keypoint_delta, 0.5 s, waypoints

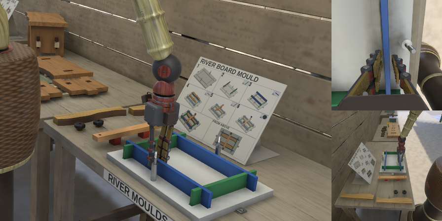R 32 565 1206, 0 100 0, -78 0 -63, 23. Base. Camera 1464, 3 32 95, 99 -10 0

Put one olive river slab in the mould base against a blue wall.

R487452515501499500501500500 B501500500
